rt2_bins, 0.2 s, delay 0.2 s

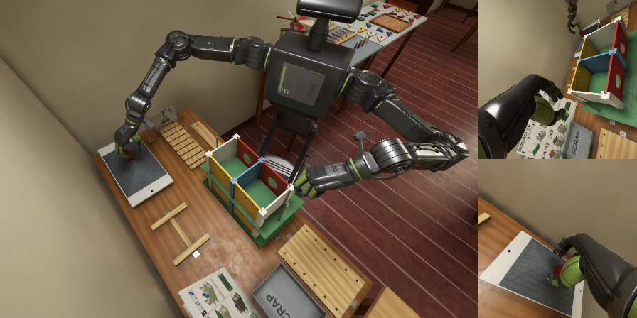R 565 -522 189, 1 0 -100, 94 -35 1, 45, tips 15 17 124, 24 77 125, 6 77 125, -10 40 66, -22 39 59. L 510 175 388, 25 -8 -96, -37 91 -17, 21, tips 15 -29 124, 24 -64 126, 7 -65 125, -10 -41 66, -22 -39 60. Base. Camera 851 114 939, -52 -24 -82, -47 88 4

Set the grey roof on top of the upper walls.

0 127 108 120 129 128 127 134 128 128 128 128 128 128 128 128 128 128 128 128 128 128 128 128 128 128 128 128 127 200 128 128 128 128 128 128 128 128 128 128 128 128 128 128 128 128 128 128
